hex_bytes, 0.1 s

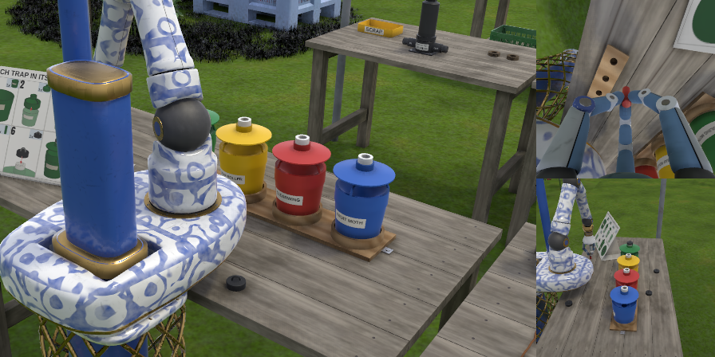R -353 757 1531, 0 100 1, 61 0 79, 8, tips 0 -11 145, 11 6 145, -10 5 145. Base. Camera 875, 2 44 90, 100 -4 0

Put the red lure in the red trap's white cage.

77B8EC774800800800F3C800800800800800800800800800800800800
